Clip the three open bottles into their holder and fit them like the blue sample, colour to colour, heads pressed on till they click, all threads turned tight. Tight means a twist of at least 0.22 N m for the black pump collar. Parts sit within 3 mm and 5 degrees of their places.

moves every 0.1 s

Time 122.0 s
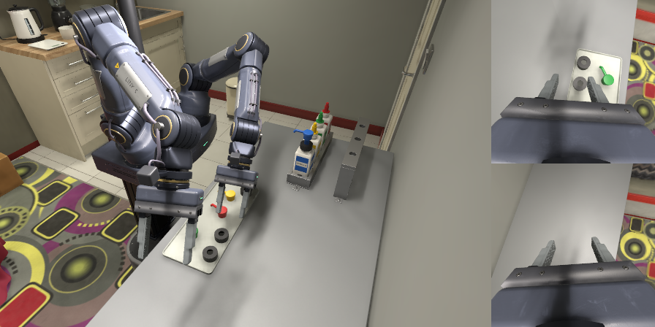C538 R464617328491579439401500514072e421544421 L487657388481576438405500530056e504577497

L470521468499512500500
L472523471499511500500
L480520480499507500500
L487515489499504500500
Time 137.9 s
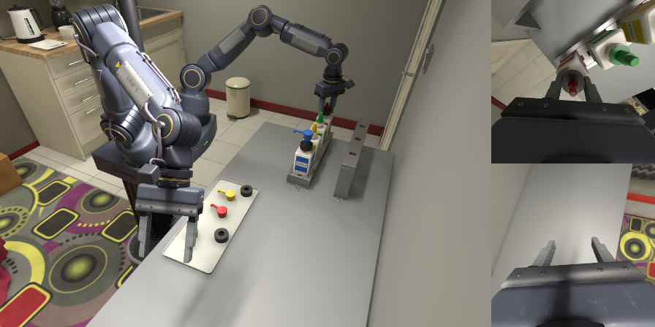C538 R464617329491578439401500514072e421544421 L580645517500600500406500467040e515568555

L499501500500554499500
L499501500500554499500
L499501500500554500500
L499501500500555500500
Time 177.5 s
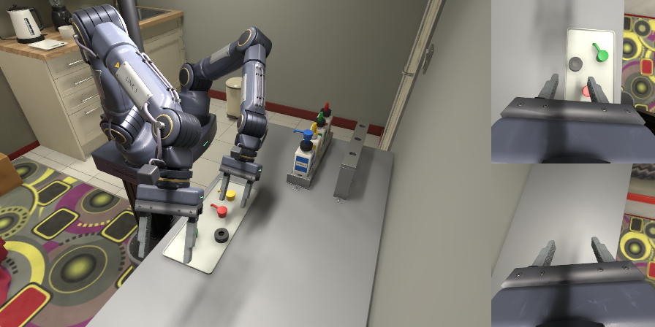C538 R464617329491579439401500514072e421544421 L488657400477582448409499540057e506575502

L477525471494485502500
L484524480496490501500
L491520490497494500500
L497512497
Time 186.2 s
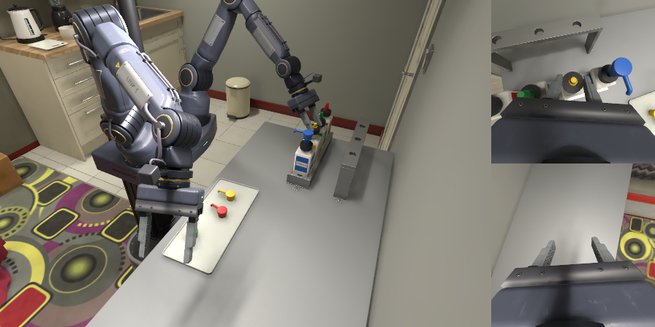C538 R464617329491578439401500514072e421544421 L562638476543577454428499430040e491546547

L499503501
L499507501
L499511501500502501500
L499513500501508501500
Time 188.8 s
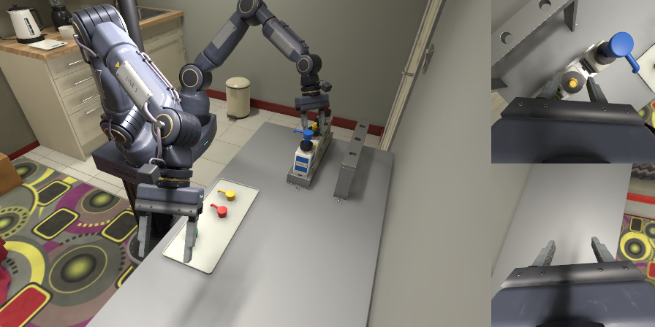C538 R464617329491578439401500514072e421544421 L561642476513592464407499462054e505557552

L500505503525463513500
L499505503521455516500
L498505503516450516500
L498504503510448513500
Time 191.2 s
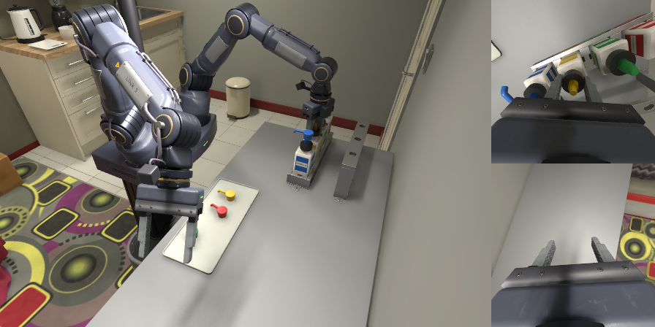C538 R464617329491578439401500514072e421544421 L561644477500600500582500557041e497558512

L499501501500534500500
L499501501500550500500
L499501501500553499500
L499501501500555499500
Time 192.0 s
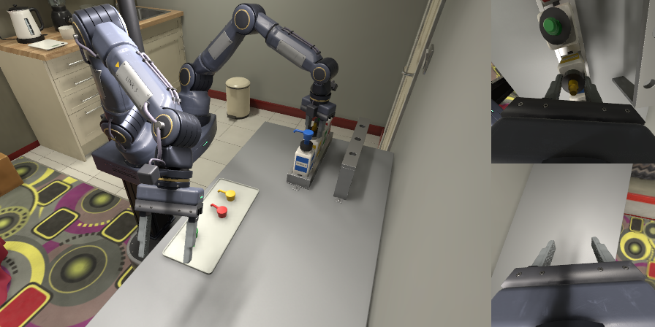C538 R464617329491578439401500514072e421544421 L561644477499600500560501420041e502559521

L500501501499555499500
L500501501499555500500
L500501501499554500500
L500501500499554500500
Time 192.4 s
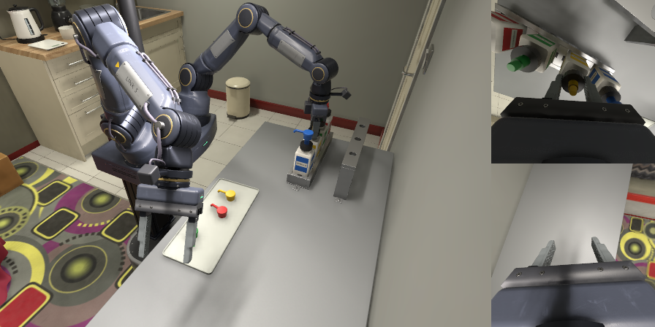C538 R464617329491578439401500514072e421544421 L561644477500600501483501401041e505560525

L500501500499555500500
L500501500499554500500e510506512
L500501500499554500500
L500501500499554500500
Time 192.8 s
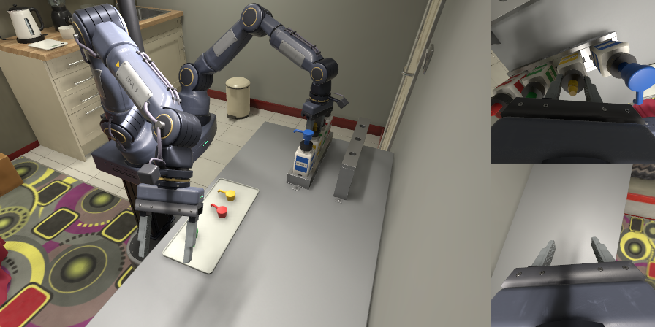C538 R464617329491578439401500514072e421543421 L561644477500600501416500445041e509562530

L500501500499554500500
L499501499499554500500
L499501499499554500500
L499501499499554501500
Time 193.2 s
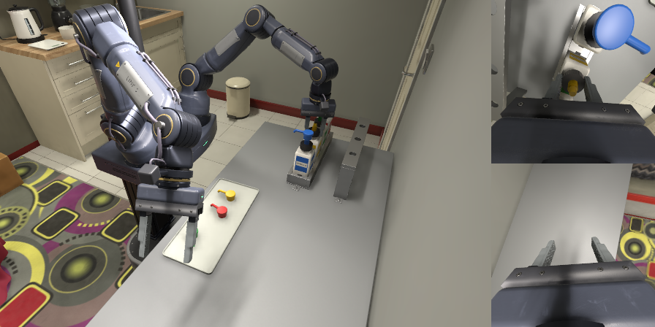C538 R464617329491578439401500514072e421543421 L561645477500600500402500522041e511564534

L499501499500555501500
L499501499500555500500
L498501500500554501500
L498501500500555501500
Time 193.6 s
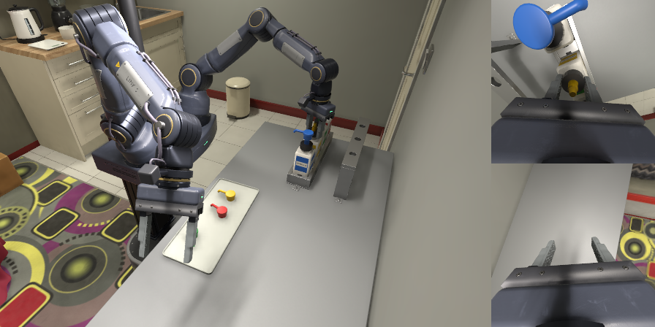C538 R464617329491578439401500514072e421543421 L561645477500600500450500587041e514567537

L498501500500554501500
L498501500500554500500
L498501500500553500500e508511506
L498501500500554500500
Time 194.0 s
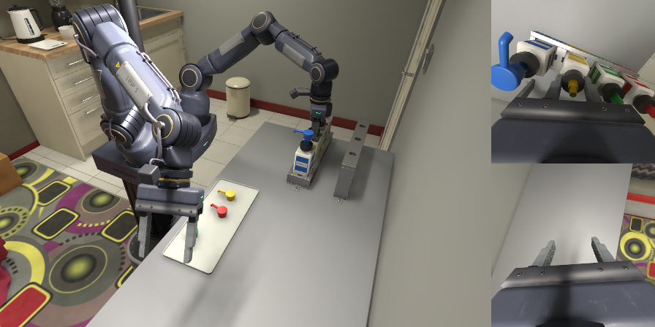C538 R464617329491578439401500514072e421544421 L561645477500600500529500596041e517570540

L498501501500555500500
L498501501500541500500
L498501501500520500500
L498501501500505500500
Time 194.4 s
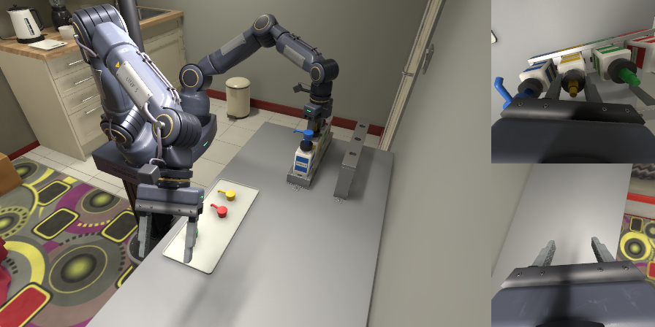C538 R464617329491578439401500514072e421544421 L561645477500600499570500571041e519573542

hold
hold
L498501501500500500513
hold
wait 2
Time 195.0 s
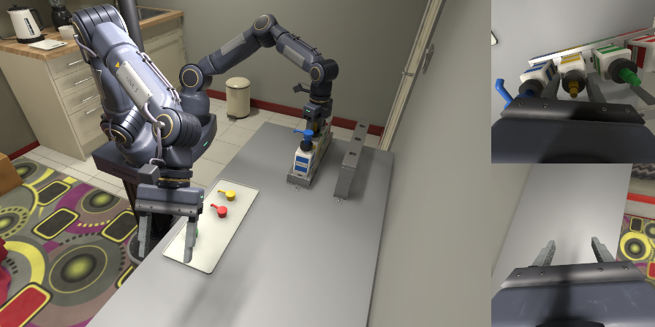C538 R464617329491578439401500514072e421544421 L561645477500600499571500571054e519573542

hold
hold
L500501501500487500500
L500501501500466500500
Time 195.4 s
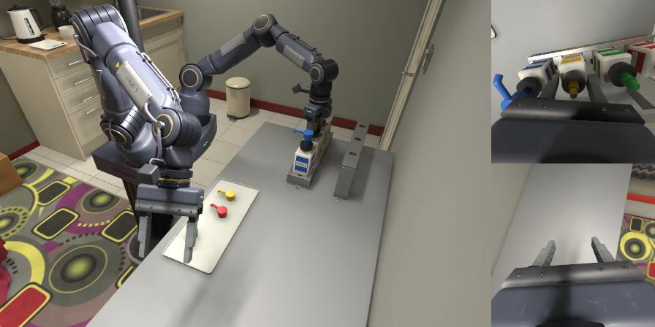C538 R464617329491578439401500514072e421544421 L561645477500600500560500580054e519573542

L499500501500451500500
L499500500500446500500
L499500501500445500500
L499500501500446500500
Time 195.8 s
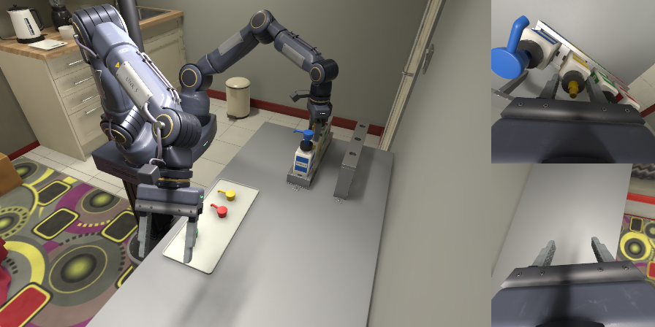C538 R464617329491578439401500514072e421544421 L561645477500600500484500599054e516569539

L499500501500446500500
L499501501500445500500e496496493
L499501501500445500500
L500501501500445500500
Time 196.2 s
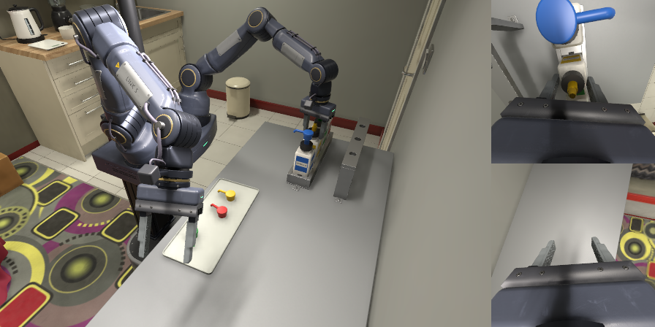C538 R464617329491578439401500514072e421544421 L561645477500600500417500556054e514566537

L500500500500446500500
L499500501500445500500
L499500501500446500500
L499500501500445500500
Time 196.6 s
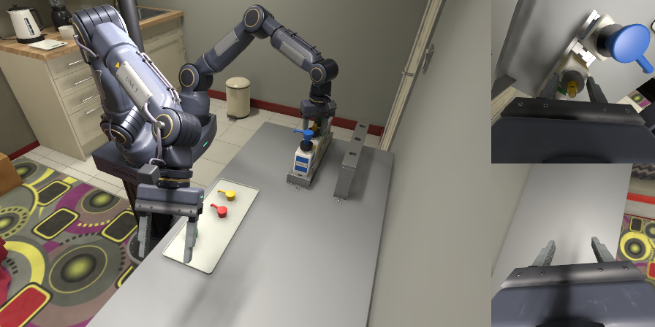C538 R464617329491578439401500514072e421544421 L561645477500600500402500478054e511564533

L499501501500446500500
L499501501500446500500
L499501501500447500500
L500500501500446500500
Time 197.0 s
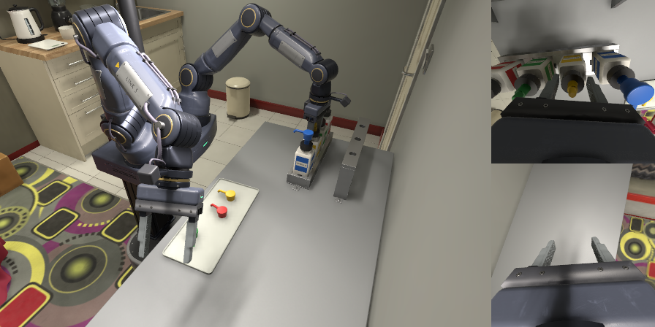C538 R464617329491578439401500514072e421544421 L561645477500600500449500414054e507561529

L500500501499445500500
L499501501499446500500
L498501501500446500500
L499501501500446500500
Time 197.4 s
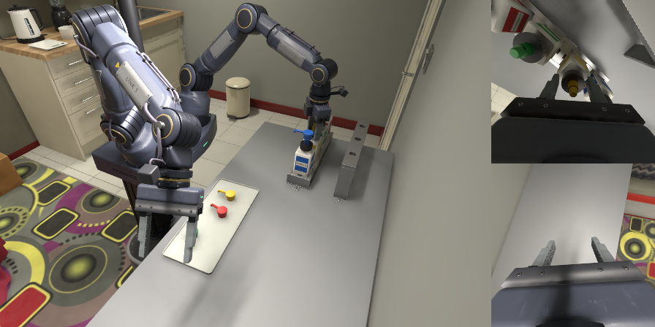C538 R464617329491578439401500514072e421544421 L561645477500600500528500404054e504559524

L500501501500446500500e496499491
L500500501500445500500
L499500501500446500500
L499500501500446500500
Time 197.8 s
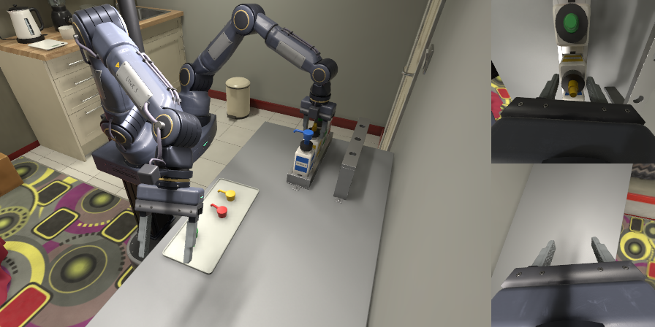C538 R464617329491578439401500514072e421544421 L561645477500600500589500455054e501558520

L499501501500447500500
L499501501500446500500
L499501501500446500500
L499500501500446500500
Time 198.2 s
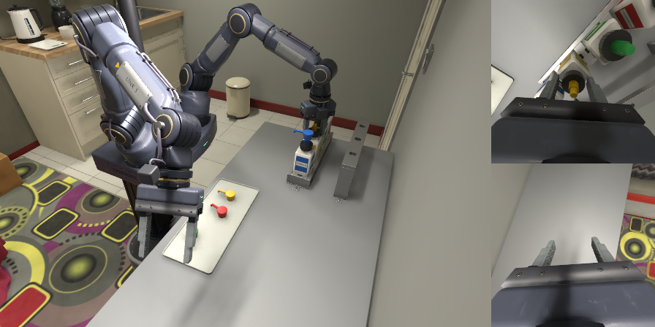C538 R464617329491578439401500514072e421544421 L561645477500600500594500533054e498558514

L500500501500458500500
L500501501500479500500
L499501501500495500500
hold
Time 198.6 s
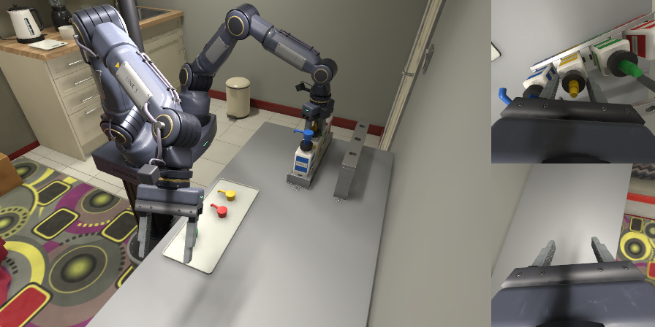C538 R464617329491578439401500514072e421544421 L561645477500600500581500559054e497558512

L499500501500500499460
L500501501500500500460
L500501501500500500460
hold
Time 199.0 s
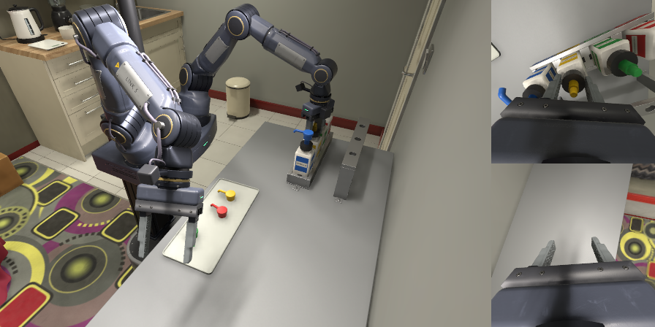C538 R464617329491578439401500514072e421544421 L561645477500600500581500559041e497558511

L499500501500500500460
L498500501500500500490
L498500501499512500490
L498500501499534500490
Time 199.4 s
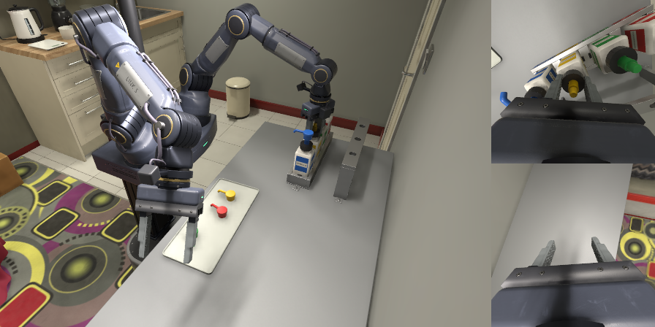C538 R464617329491579439401500514072e421544421 L561645477500600500588500547041e497558512

L498501501500549500500
L499501501500554500500
L499501501500556500500
L499501501500554500500
